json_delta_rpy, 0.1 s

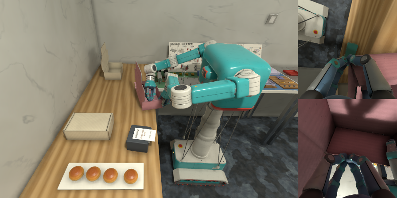R 499 63 86, -2 68 -73, -90 30 31, 4, tips 0 -9 123, 4 0 122, 0 9 124, -6 0 124. L 396 47 25, 15 5 -99, 47 88 12, 4, tips 0 8 122, -1 0 121, 0 -9 122, -20 0 120. Base. Camera 500 903 692, 1 -81 -59, -100 -3 3

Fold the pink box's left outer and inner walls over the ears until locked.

{"right": {"position": {"x": 0.9, "y": -2.4, "z": 4.9}, "rotation": {"roll": -0.5, "pitch": 0.1, "yaw": -0.3}, "grip": 0.00}, "left": {"grip": 0.00}}
